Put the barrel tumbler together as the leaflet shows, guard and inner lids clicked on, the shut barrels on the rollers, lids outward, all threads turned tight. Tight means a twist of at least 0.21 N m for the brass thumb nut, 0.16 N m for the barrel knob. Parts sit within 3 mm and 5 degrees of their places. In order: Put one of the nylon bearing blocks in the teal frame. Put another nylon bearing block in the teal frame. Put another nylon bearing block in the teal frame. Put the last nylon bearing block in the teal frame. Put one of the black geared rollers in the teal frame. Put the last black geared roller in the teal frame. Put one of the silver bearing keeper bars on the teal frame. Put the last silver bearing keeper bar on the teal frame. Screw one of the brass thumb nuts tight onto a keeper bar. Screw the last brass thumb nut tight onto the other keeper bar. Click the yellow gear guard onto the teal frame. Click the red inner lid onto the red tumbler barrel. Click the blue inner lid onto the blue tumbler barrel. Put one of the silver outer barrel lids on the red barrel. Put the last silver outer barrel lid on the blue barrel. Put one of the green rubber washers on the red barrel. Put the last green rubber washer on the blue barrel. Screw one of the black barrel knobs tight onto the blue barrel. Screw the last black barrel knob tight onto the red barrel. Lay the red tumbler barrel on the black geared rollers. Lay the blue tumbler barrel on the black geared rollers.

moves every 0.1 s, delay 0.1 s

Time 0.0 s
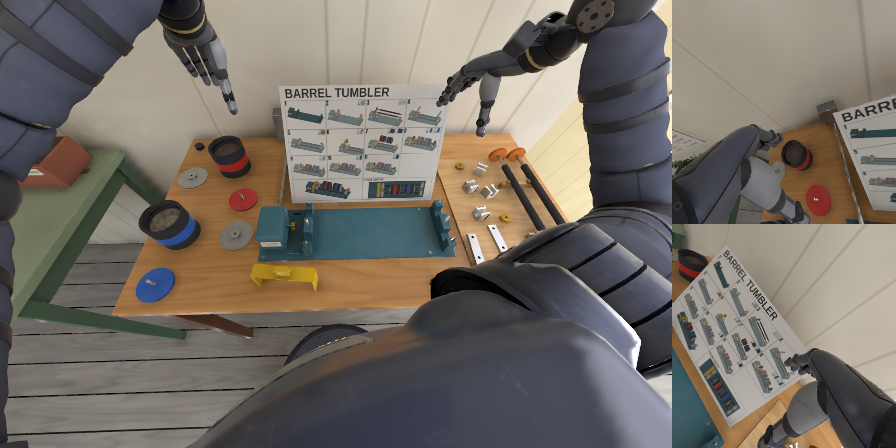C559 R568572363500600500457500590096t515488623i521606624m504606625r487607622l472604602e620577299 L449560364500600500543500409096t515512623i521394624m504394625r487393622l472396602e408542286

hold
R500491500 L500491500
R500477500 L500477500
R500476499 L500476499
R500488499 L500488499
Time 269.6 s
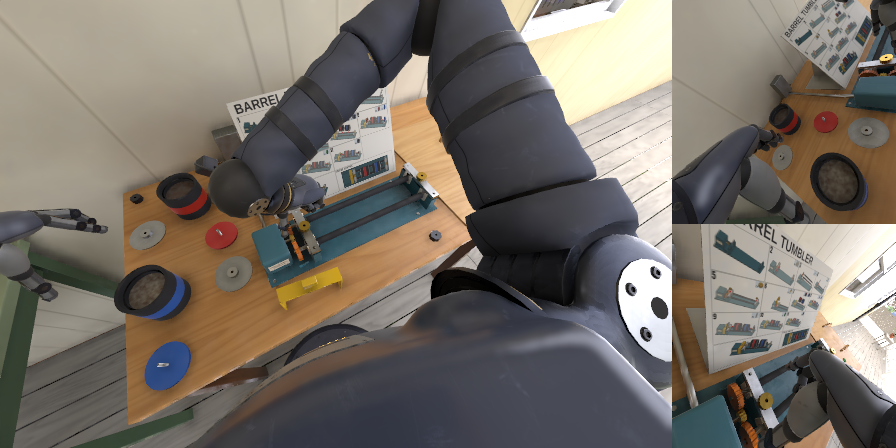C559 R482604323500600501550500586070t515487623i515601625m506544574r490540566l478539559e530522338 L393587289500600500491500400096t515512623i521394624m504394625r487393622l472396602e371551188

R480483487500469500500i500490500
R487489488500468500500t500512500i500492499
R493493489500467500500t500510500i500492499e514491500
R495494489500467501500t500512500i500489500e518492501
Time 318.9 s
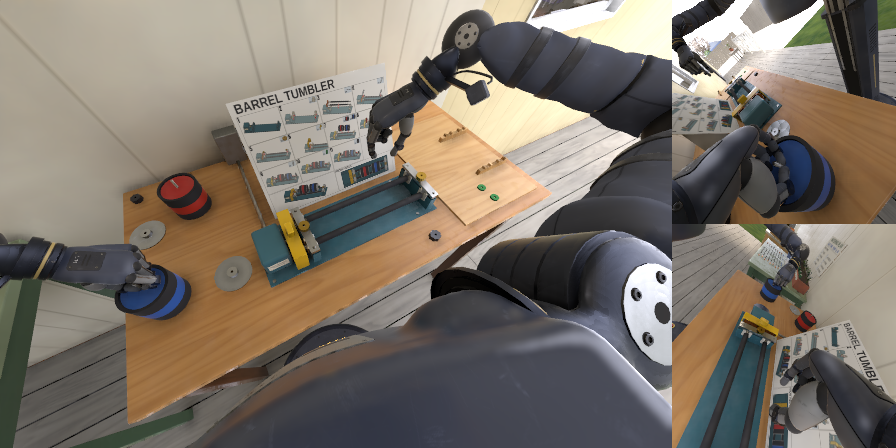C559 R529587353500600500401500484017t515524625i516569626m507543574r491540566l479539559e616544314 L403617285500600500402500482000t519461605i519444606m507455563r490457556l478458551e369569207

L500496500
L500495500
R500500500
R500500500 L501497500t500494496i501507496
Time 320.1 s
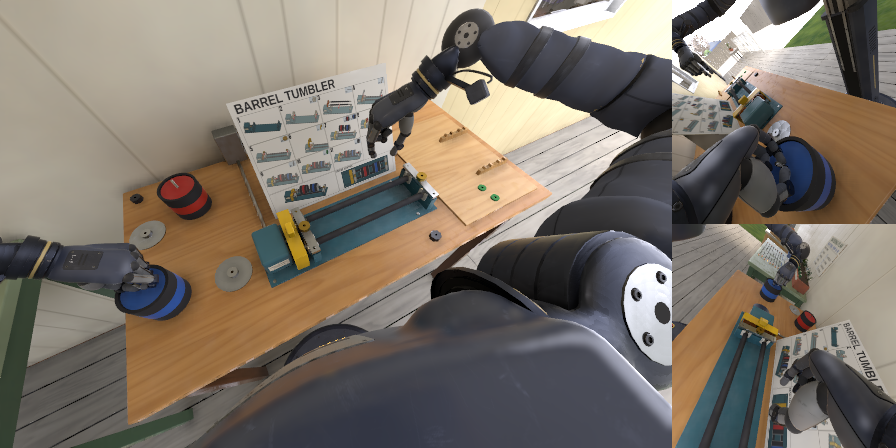C559 R529587353500600500401500484017t515524625i516569626m507543574r491540566l479539559e616544314 L403616285500600500402500482000t518462607i518443608m507455563r490457556l478458551e369569207

Lt500512499i499489500m500501505r500501502l501502503
Lt499514500i498487500m500500506r500502506l500501503
L501500500m500500506r500502506l501502505
Lt499506500m500500506r500501502l500501503
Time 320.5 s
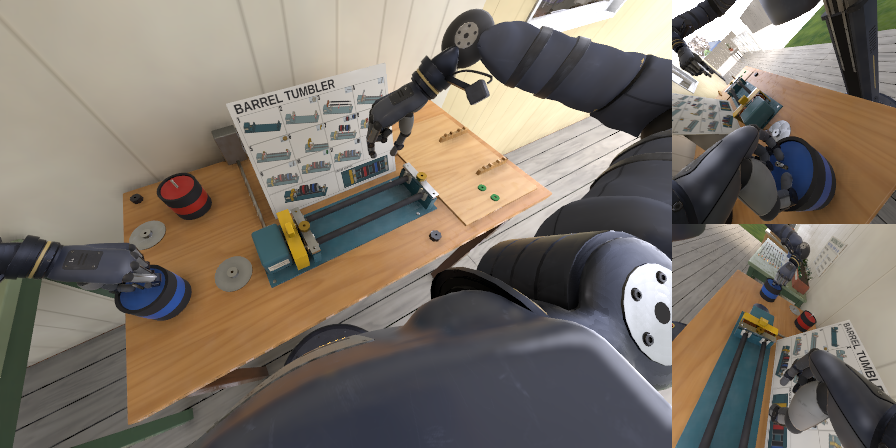C559 R529587353500600500401500484017t515524625i516569626m507543574r491540566l479539559e616544313 L403616285500600500402500482014t518473607i517432608m507456567r490459559l478459553e369569207

L500500500t499502499r500500502
Lm500501504r500500502l500500502
hold
L500501500r500500502
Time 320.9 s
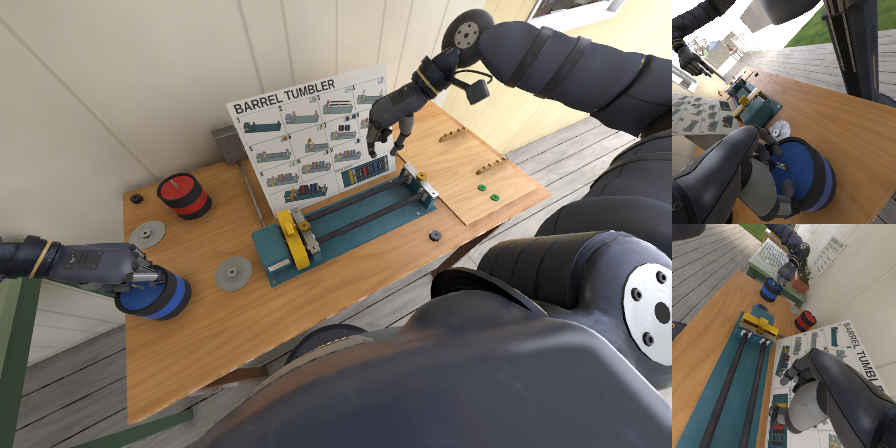C559 R529587353500600500401500484017t515524625i516569626m507543574r491540566l479539559e616544313 L403616285500600500402500482021t517478606i516427608m507456573r490460563l478460556e369569207

Lr500500502l500500502
L500501500r500500502
L500499500
L500486500l501500501
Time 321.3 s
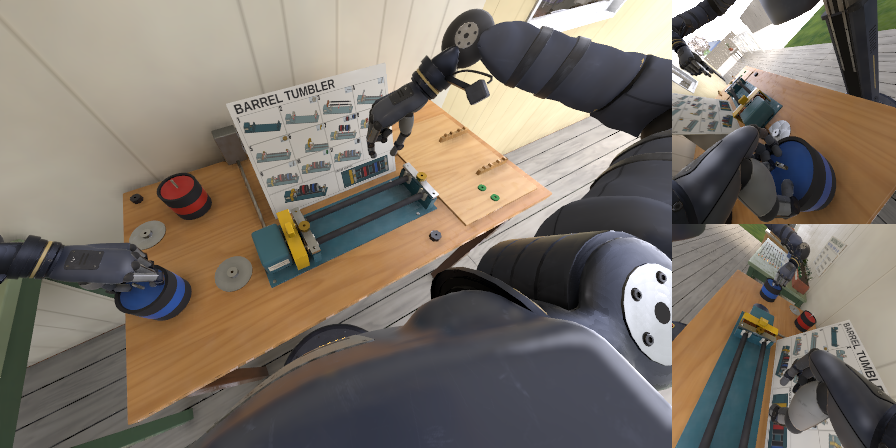C559 R529587353500600500401500484017t515524625i516569626m507543574r491540566l479539559e616544313 L403616285500600500402500482021t516478606i516427608m507457574r490460565l478460559e369569207

L498474502
L490477514501495500500
L480488528500490500500
L473501537500488500500e500505525
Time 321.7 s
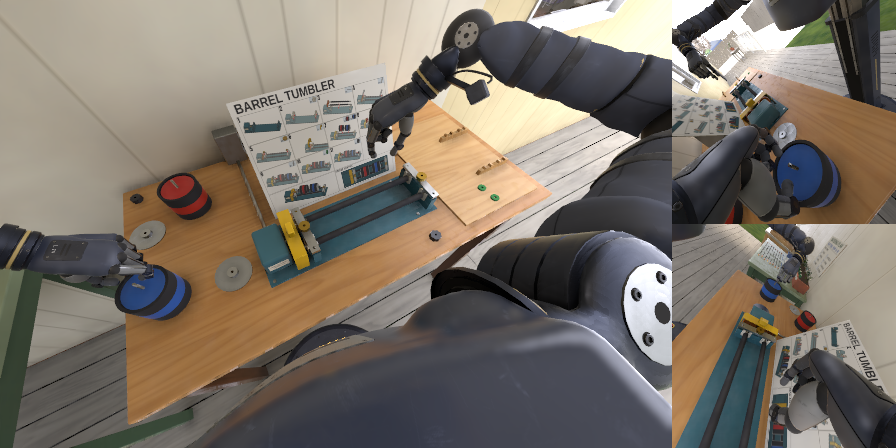C559 R529587353500600500401500484017t515524625i516569626m507543574r491540566l479539559e616544314 L401608288500600500402500479021t516478606i516427608m507457574r490460566l479460560e368568209

L469511541500487500500
L469517541500486500500
L470520540500486501500
L471521540501486501500
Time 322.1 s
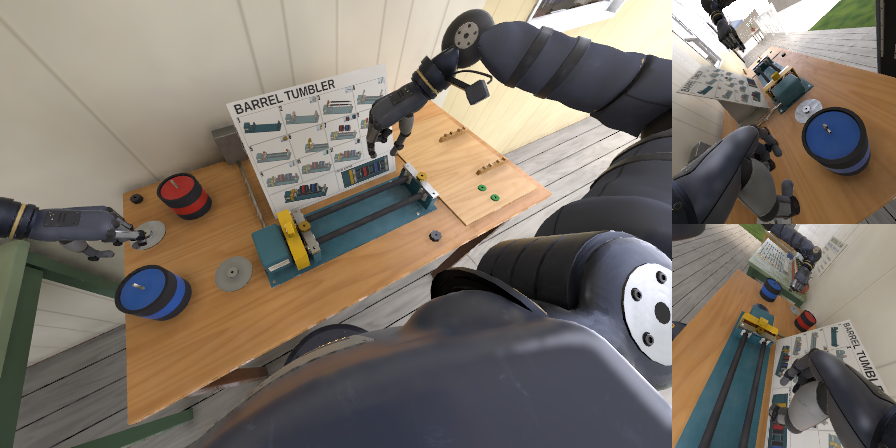C559 R529587353500600500401500484017t515524625i516569626m507543574r491540566l479539559e616544313 L389612304501600499408501460021t516478606i516427608m507457574r490460566l479460560e369572221

L471522540501486501500
L471526539500487501500
L474528535501488501500
L483523523501491501500
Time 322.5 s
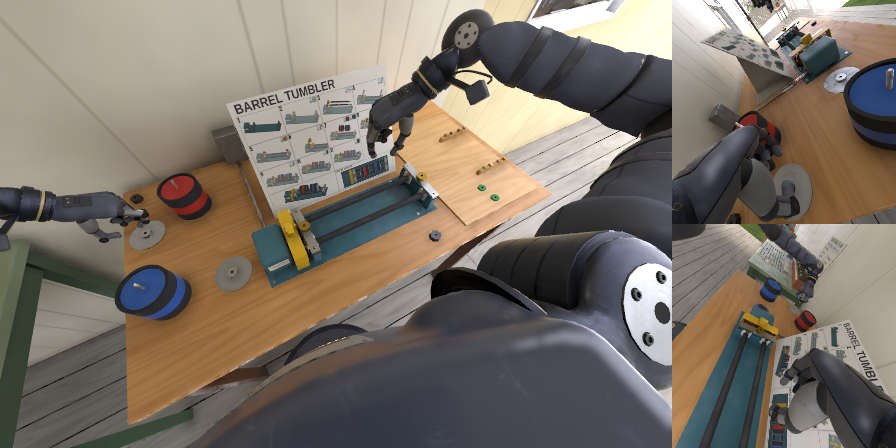C559 R529587353500600501401500484017t515524625i516569626m507543574r491540566l479539559e616544314 L376622322501600499418500442021t516478606i516427608m507457574r490460566l479460560e373576236

L491515511
L496507504
L499503501501499501500
hold
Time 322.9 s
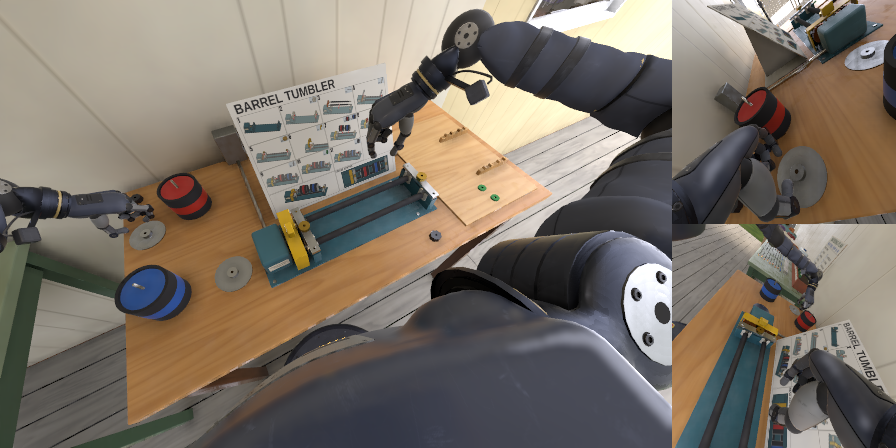C559 R529587353500600500401500484017t515524625i516569626m507543574r491540566l479539559e616544313 L371629329501600500423500436021t516478606i516427608m507457574r490460566l479460560e376578242

hold
hold
L501512499e500501500
L502522498
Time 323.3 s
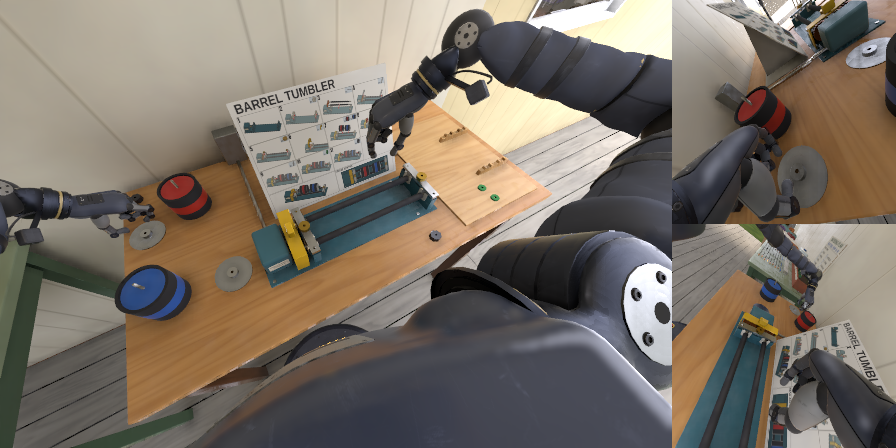C559 R529587353500600500401500484017t515524625i516569626m507543574r491540566l479539559e616544313 L371629329500600500424500435021t516478606i516427608m507457574r490460566l479460560e376579242

L501521498
L500514499
L500508500
hold
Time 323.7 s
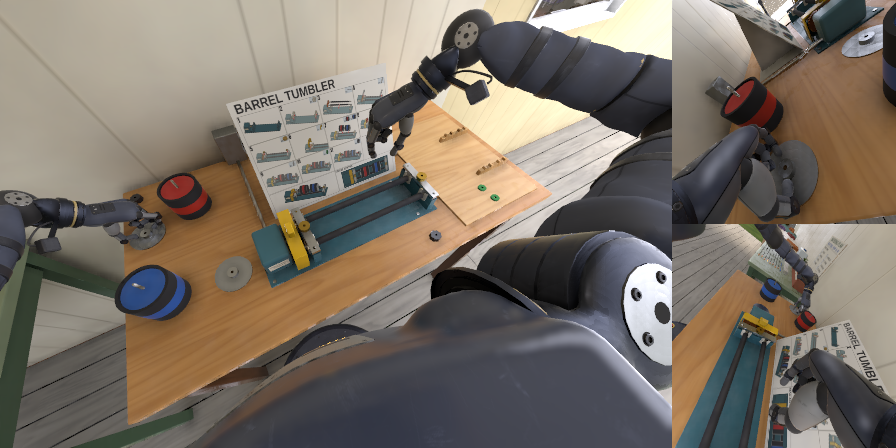C559 R529587353500600500401500484017t515524625i516569626m507543574r491540566l479539559e616544313 L371637328500600500424500435021t516478606i516427608m507457574r490460566l479460560e377581242

hold
hold
R500500500 Lt501495500i501505500
hold
Li501505500
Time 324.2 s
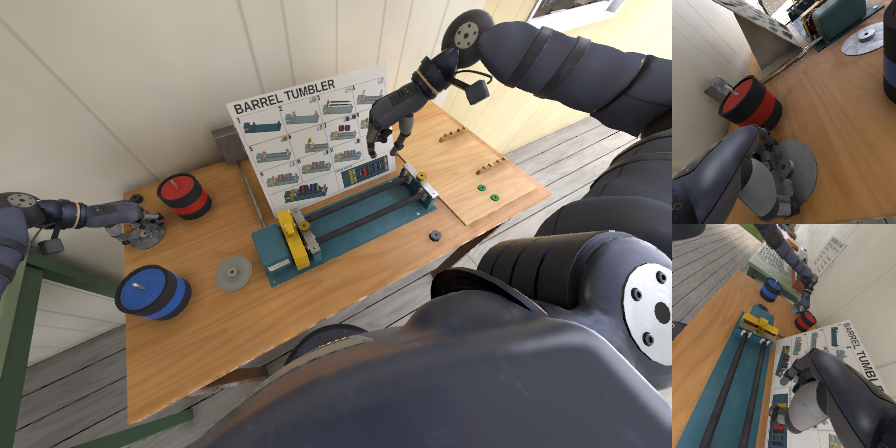C559 R529587353500600500401500484017t515524625i516569626m507543574r491540566l479539559e616544313 L372638328500600501424501435020t517477606i517429608m507457574r490460566l479460560e377581242

Li500505500
Lt499503500
Li500504500
Li501504500
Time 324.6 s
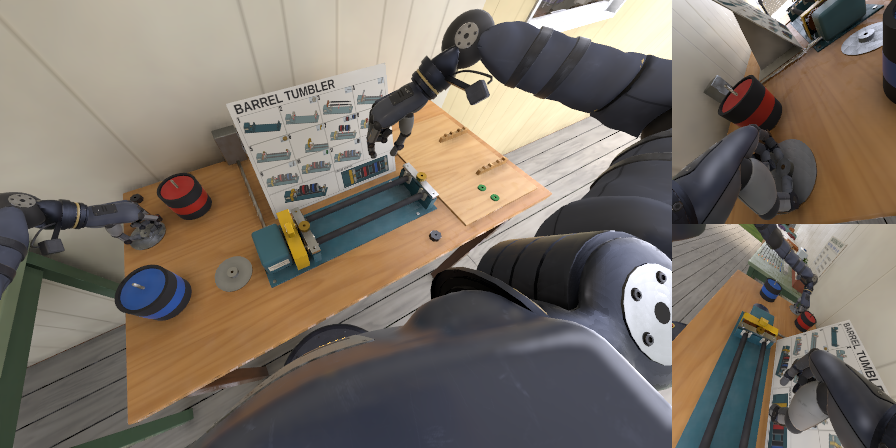C559 R529587353500600500401500484017t515524625i516569626m507543574r491540566l479539559e616544313 L371638328500600500424500435013t517474606i518435607m507457574r490460566l479460560e377581242

Li500504500
Lt500498500i500501500
Lt501494498i501503498m500500497r500500498l500500498
L499501499499500500500t501490497i501506496r500500497
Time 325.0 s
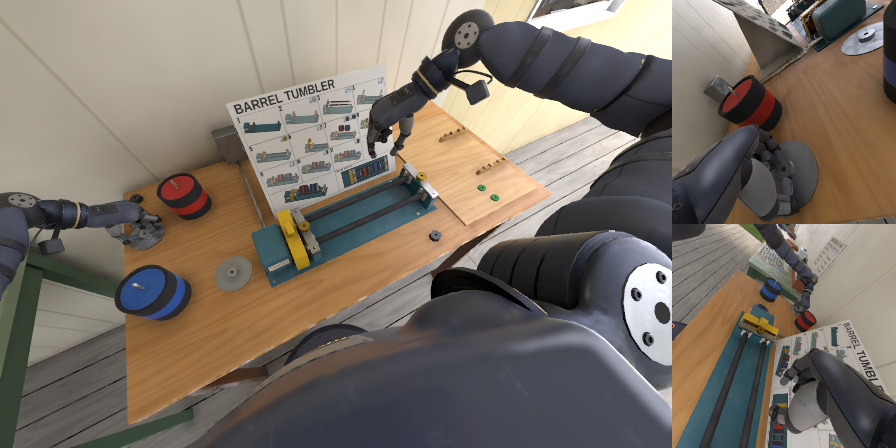C559 R529587353500600500401500484017t515524625i516569626m507543574r491540566l479539559e616544313 L372638328500600500424500435014t516477606i518439607m507457574r490460566l479460560e377581242

Li501507496m500500497l501500497
L501500500t501492497i502510496m500500497r500500497
L501500501m500500497r500500497l501500498
Li502510496m500500497r500500497l500500498
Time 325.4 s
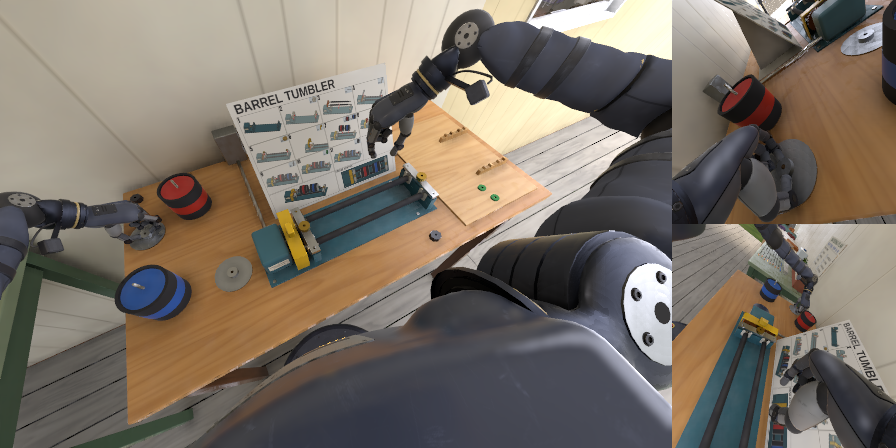C559 R529587353500600500401500484017t515524625i516569626m507543574r491540566l479539559e616544313 L371638328500600500424500435010t517472606i518437607m507457570r490460563l479460557e377581242

Lm500500497r500500497l500500498
hold
L500496500m500500497r500499497l500500498
L500486500
